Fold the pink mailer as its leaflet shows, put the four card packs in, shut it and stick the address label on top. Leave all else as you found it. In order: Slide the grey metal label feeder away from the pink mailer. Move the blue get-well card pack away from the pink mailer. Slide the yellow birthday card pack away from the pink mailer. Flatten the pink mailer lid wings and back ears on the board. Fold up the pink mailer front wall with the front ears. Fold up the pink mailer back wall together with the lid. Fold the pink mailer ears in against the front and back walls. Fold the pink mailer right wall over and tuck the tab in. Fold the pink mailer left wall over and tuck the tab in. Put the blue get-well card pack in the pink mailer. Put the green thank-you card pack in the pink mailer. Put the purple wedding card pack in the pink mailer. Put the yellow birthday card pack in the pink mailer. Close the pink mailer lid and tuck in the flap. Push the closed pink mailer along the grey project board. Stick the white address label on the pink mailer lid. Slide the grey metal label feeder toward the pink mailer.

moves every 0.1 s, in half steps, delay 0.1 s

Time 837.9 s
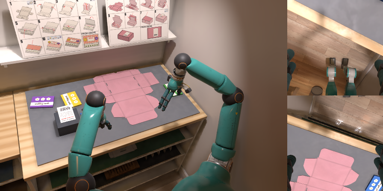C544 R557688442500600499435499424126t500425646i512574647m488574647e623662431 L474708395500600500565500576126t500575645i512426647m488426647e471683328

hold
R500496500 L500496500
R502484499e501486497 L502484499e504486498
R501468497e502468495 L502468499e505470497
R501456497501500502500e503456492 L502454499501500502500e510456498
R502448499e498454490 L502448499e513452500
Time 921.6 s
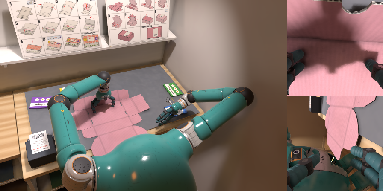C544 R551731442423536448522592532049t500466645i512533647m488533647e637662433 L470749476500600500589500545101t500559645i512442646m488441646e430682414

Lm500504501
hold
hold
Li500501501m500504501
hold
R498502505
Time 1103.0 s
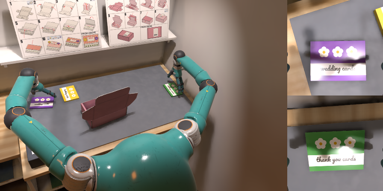C544 R583739535510599504543499410126t500417641i512582642m488582642e608682465 L377737479493594534599503512126t500584640i512418642m488418642e400677386

R498554496t500506503i500496502
R499544498i500495503m500495503
R499524498t500512503i500488503m500489503
Rt500510502i500488503m500489503
R502500499i500489501m500489502
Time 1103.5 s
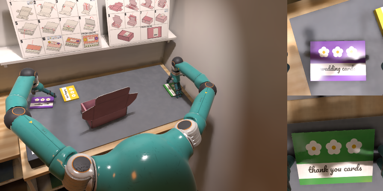C544 R583750534510599504542499409126t500425645i512573646m488575645e609686465 L377738479493594534599503512126t500584640i512418642m488418642e400677386

Rm500492501
Rt500496500i500498501m500496502
Rt500500501i500495502m500492503
Rt500506503i500490503m500489504
Rt500509503i500489503m500487504
Rt500513505i500486502m500483503
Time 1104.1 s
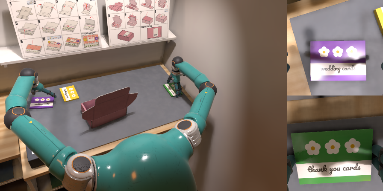C544 R583749534510599503542499409124t500427645i512566647m488570646e609686465 L377738479493594534599503512126t500584640i512418642m488418642e400677386

R499504503m500484502
hold
Rt500512504m500489502
Rt500513504m500490502
R499504503
hold
R498498501
R496468500500498500500
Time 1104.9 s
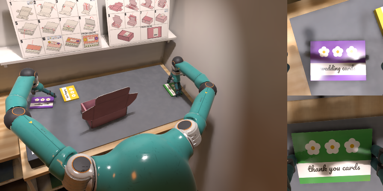C544 R583749534510599503542499409120t500428647i512565647m488565647e609686465 L377737478493594534599503512126t500584640i512418642m488418642e400677386

R489436494500492500500
R466434480500474500500e505464496
R443454467498458501500e503474496
R432472463498452501500
R429482463498450501500
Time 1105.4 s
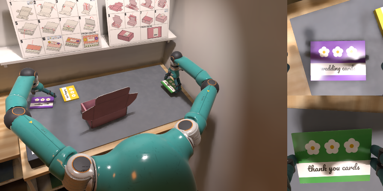C544 R576737530509599505557499418120t500427647i512564647m488564647e610680464 L377737479493594534599503512126t500584640i512418642m488418642e400677386

R427482462498448501500
R427482462496448502500
R428484461496450502500
R429486463498450501500
R429484463498448501500
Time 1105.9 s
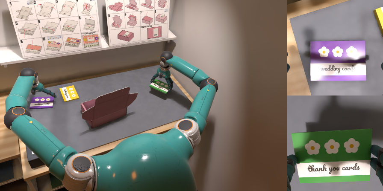C544 R557733520505600507589498454120t500427647i512564647m488564647e608679465 L377738479493594534599503512126t500584640i512418642m488418642e400677386

R428484461498448501500
R428484461498450501500
R428484461496450502500
R429484463496448502500e463496515
R429484463498448501500e462496513
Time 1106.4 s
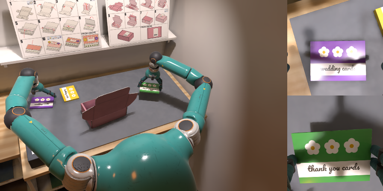C544 R537728509501600507600499500120t500427647i512564647m488564647e600679469 L377737479493594534599503512126t500584640i512418642m488418642e400677386

R426484460498450501500e458498513
R420480458498452501500
R415490451498456501500t500512504i500487502
R410494445498464501500
R408496441498478501500
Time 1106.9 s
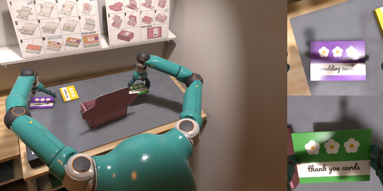C544 R517724498498600505589500545120t500427647i512564647m488564647e587679472 L378738479493594534599503512126t500584640i512418642m488418642e400677386

R408498440498490501500
R410502441
R412504440
R412504440
R412502440501500502500
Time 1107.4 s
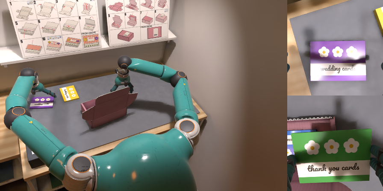C544 R492724482498600504584500554120t500427646i512563647m488564647e566680474 L377738479493594534599503512126t500584640i512418642m488418642e400677386

R412502440
R418504443
R448502465
R481500489
hold
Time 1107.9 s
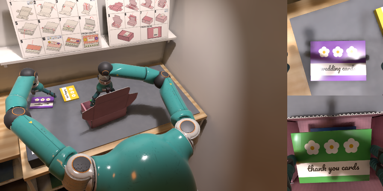C544 R471725468497600504584500554120t500427646i512563647m488564647e546680470 L377738479493594534599503512126t500584640i512418642m488418642e399677386

hold
R501534502497500499500
R502568504494500496500e501528502
R504580503494500496500
R502572504496500497500
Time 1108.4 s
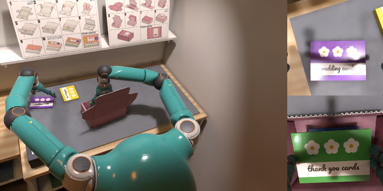C544 R471732468498600502584500554120t500427646i512563647m488564647e546683471 L377738478493594534599503512126t500584640i512418642m488418642e400677386

R503560501496500497500
R501542502t500509503i500490502m500494501
R500522500t500503501i500497501m500498500
Rt500499500i500501500m500501500
Rt500498499i500502500m500502500
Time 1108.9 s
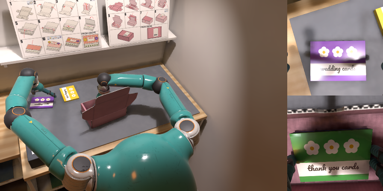C544 R472746469500600499584500554120t500426646i512564647m488564647e546690471 L377738479493594534599503512126t500584640i512418642m488418642e400677386

Rt500497498i500503500m500503500
Rt500496498i500504500m500504500
Rt500494496i500511498m500510498
Rt500497498
Rt500501500
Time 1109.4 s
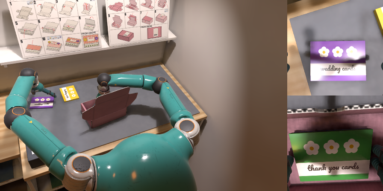C544 R472746468500600499584500554126t500421644i512570647m488570647e546690471 L377737479493594534599503512126t500584640i512418642m488418642e400677386

Rm500503499
hold
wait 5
R500498500t500498499i500502499m500503499
R500478500
R499454503i500502499
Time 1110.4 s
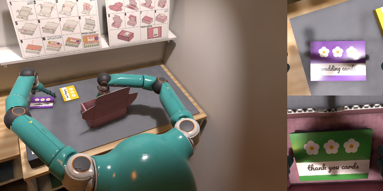C544 R472745468500600499584500554126t500421643i512577645m488577645e546690471 L377738479493594534599503512126t500584640i512418642m488418642e400677386

R500426504
R507412510t500507502i500496502m500495502
R525424521t500515502i500488502m500487502
R545450534t500513502i500488502m500487502
R556476540t500507501i500493501m500493501
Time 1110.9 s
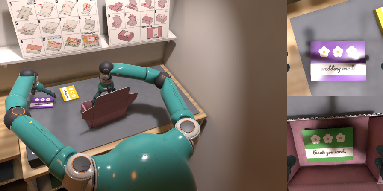C544 R475727472500600500584500554124t500430645i512571646m488571646e548681471 L377737479493594534599503512126t500584640i512418642m488418642e400677386

R560488543i500495500m500495500
R562494542i500496500
R562494542
R563494541500498500500t500502500
R566494542t500501501i500498501m500497501
